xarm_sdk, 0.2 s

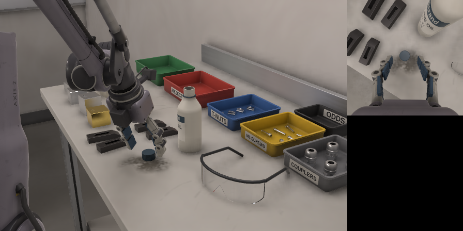R 474 37 39, 36 -6 -93, -18 -98 -1, 64. Camera -250 -283 443, 87 30 -39, 32 -95 -3
arm.set_servo_cartesian([473.9, 36.7, 39.5, -179.5, -21.6, -10.7])
arm.set_gripper_position(516)

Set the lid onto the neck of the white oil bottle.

arm.set_servo_cartesian([478.9, 36.2, 26.7, -179.5, -21.5, -10.7])
